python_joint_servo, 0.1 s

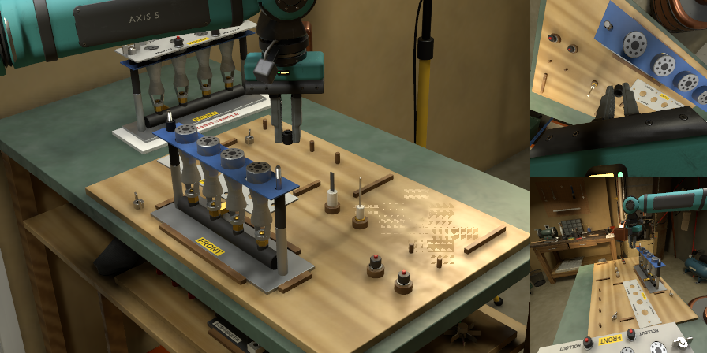R joints 9 7 81 0 91 -67, 723 -100 1060, 1 0 -100, -85 52 0, 15. Camera 218 -1101 1608, 37 79 -48, 89 -44 -5
arm.servo_j([0.151, 0.124, 1.416, 0.003, 1.593, -1.172])
arm.gripper.move(0.015)

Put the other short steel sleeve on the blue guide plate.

arm.servo_j([0.234, 0.086, 1.420, -0.003, 1.630, -1.254])
arm.gripper.move(0.000)
